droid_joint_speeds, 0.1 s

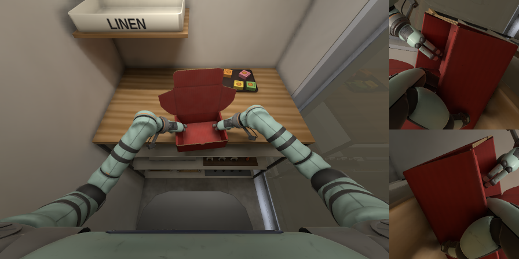R joints 28 38 -31 102 83 -69 -49, 477 -126 838, 45 4 -89, -10 100 0, 6, tips 11 31 104, 18 48 105, 4 50 104. L joints 21 21 -25 113 61 -84 -28, 452 79 859, 46 6 -89, -12 99 1, 17, tips 13 -27 104, 17 -57 105, 4 -56 105. Torso joints 275. Base. Head 0 52. Camera 114 -1 1390, 54 0 -84, 0 -100 0

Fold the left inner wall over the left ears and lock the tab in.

[0.00, 0.00, 0.00, 0.00, 0.00, 0.00, 0.00, 1.00, 0.000, 0.000, 0.000, 0.000, 0.000, 0.000, 0.000, 0.000, 0.000, 0.00, 0.00, 0.00, 0.00, 0.00, 0.00, 0.00, 0.98, 0.003, -0.012, -0.011, 0.000, 0.000, 0.000, -0.003, 0.010, -0.005, 0.000, 0.000, 0.000, 0.00, 0.00, 0.00]
